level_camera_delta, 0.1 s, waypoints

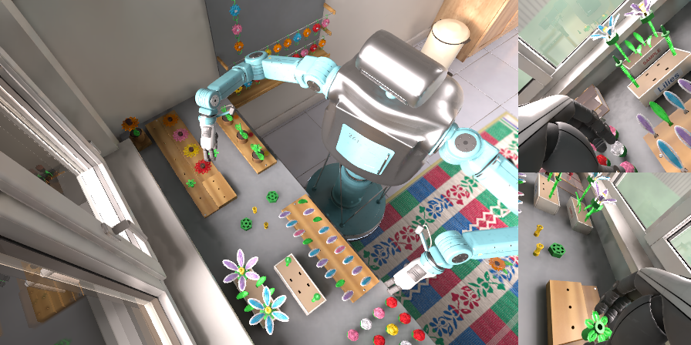R -218 1079 663, 0 100 -1, -18 -1 -98, 35, tips 15 21 125, 24 71 125, 6 71 125. L 386 1046 167, 0 100 0, 79 0 61, 28, tips 15 -25 124, 24 -68 126, 6 -68 125. Base. Camera 1248, -3 88 47, 100 3 0

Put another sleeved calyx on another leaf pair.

R513490527500500499486t501505499i500498500m500497499 L500499500500500500501t500501500i500500500m500499500 B500500500
